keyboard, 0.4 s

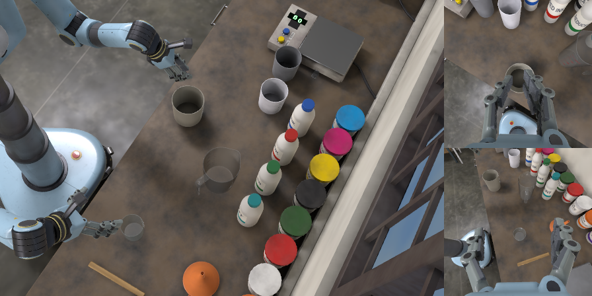R -212 1321 386, 54 67 52, 70 -1 -71, 104. L -15 1451 861, 53 85 1, 1 1 -100, 21. Camera 1720, 6 92 39, 100 -7 0

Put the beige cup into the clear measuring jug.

R> f36 L> f36
